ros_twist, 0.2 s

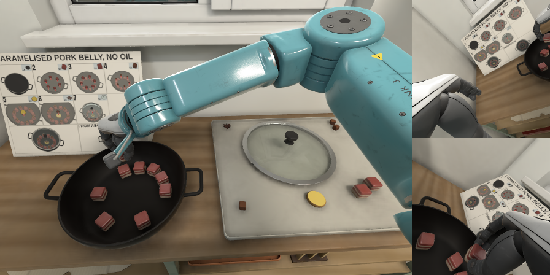R 589 11 113, 18 9 -98, 86 47 20, 23, tips 15 28 124, 21 66 125, 4 67 125. L 410 330 264, 0 1 -100, -100 0 0, 96, tips 15 12 123, 21 -106 124, 4 -106 125. Base. Head -26 42. Camera 218 -36 437, 67 -32 -66, -43 -90 0

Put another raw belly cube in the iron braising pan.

right_twist: {linear: {x: 0.025, y: 0.173, z: -0.033}, angular: {x: 0.01, y: 0.01, z: 0.42}}
right_gripper: {position: 0.009}
right_thumb: {thumb_x: 0.000, thumb_y: 0.000, thumb_z: 0.000}
right_index: {index_x: 0.000, index_y: 0.000, index_z: 0.000}
right_middle: {middle_x: 0.000, middle_y: 0.000, middle_z: 0.000}
left_twist: {linear: {x: 0.000, y: 0.000, z: 0.000}, angular: {x: 0.00, y: 0.00, z: 0.00}}
left_gripper: {position: 0.096}
left_thumb: {thumb_x: 0.000, thumb_y: 0.000, thumb_z: 0.000}
left_index: {index_x: 0.000, index_y: 0.000, index_z: 0.000}
left_middle: {middle_x: 0.000, middle_y: 0.000, middle_z: 0.000}
cmd_vel: {linear: {x: 0.000, y: 0.000}, angular: {z: 0.00}}
head: {pan: 0.00, tilt: 0.00}
